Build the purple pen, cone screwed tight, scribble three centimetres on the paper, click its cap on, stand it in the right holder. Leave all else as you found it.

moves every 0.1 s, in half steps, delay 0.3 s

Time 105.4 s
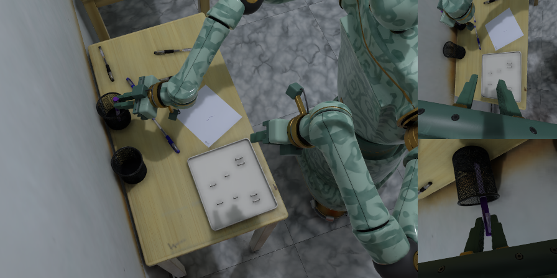C567 R425757388411545511487499401013e517705432 L522718339449583523586550511035e584704271

R502506501
R501506498
R501504498
R502504501
R502506501
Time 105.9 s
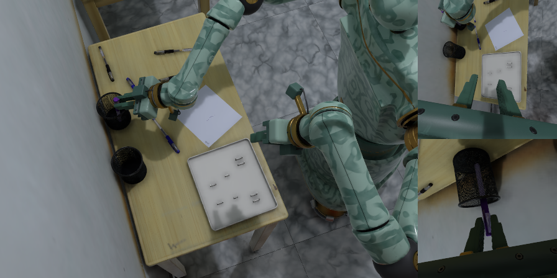C567 R425758388411545512487499401013e517706432 L522718339449583523586550511035e584704271

R502506501
R500504500
R500498500
hold
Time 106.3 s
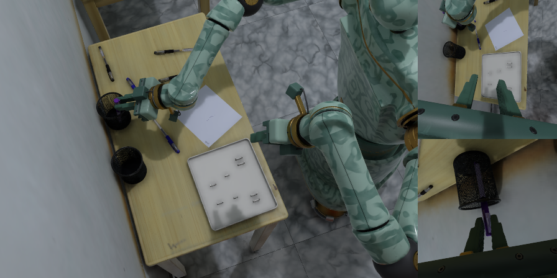C567 R425759388411545512487499401013e517707432 L522718339449583523586550511035e584704271

hold
R502498501
hold
hold
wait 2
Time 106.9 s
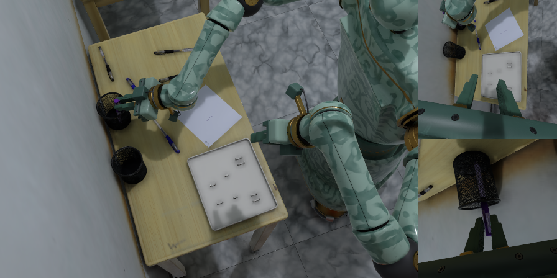C567 R425759388411545512487499401013e517707432 L522718339449583523586550511035e584704271

hold
R502498501498500499519
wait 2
R501498498
R504496498
R508492499
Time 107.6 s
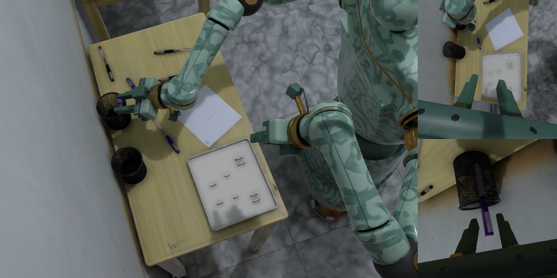C567 R425759388412545511487499401032e517706432 L522718339449583523586550511035e584704271

R517484501
R528474500
R537460499
R542446498502500501500
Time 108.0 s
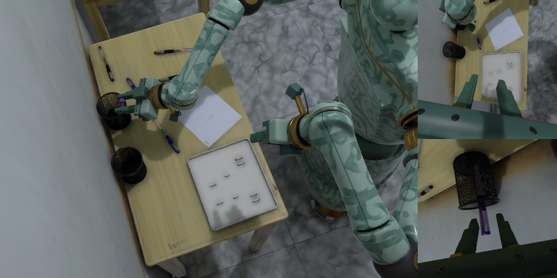C567 R426759387412545511487499401032e517706432 L522718339449583523586550511035e584704271

R545432498
R544422496
R538420497
R532426498
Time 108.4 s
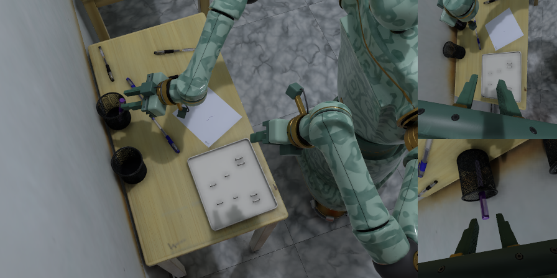C567 R433751387411545511487499401032e518696435 L522718339449583523586550511035e584704271

R524444499
R516460500
R508478499
hold
